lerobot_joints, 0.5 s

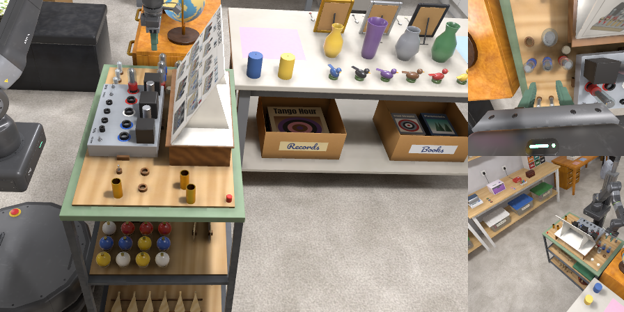R joints -48 49 54 0 77 48, 529 430 173, 0 0 -100, 2 -100 0, 40. Torso joints 429. Base. Camera 713 -1134 1068, 7 73 -68, 100 -3 7
{"j1.pos": -48.4, "j2.pos": 49.0, "j3.pos": 54.2, "j4.pos": -0.1, "j5.pos": 76.9, "j6.pos": 47.5, "grip.pos": 36, "t1.pos": 428.8, "forward.pos": 0.0, "left.pos": 0.0, "turn_left.pos": 0.0}

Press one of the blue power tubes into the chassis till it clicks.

{"j1.pos": -49.7, "j2.pos": 57.7, "j3.pos": 44.3, "j4.pos": 0.0, "j5.pos": 77.7, "j6.pos": 48.7, "grip.pos": 36, "t1.pos": 428.8, "forward.pos": 0.0, "left.pos": 0.0, "turn_left.pos": 0.0}
